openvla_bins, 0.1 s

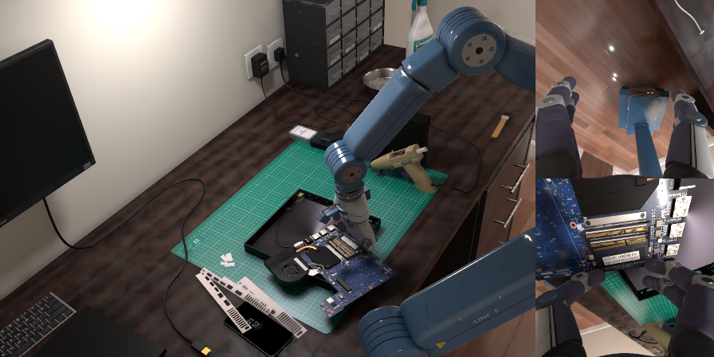R 201 131 1287, 20 69 70, -50 -54 68, 50, tips 0 -34 135, 12 34 136, -12 31 135. L 174 386 830, 10 78 61, -14 -60 79, 126, tips 0 75 145, 12 -74 147, -12 -74 147. Camera 958, -10 -78 -61

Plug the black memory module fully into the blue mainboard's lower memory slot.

128 127 128 128 127 127 101 128 128 128 128 128 128 128 128 128 128 128 128 128 128 128 255 128 128 128 128 128 128 128 128 128
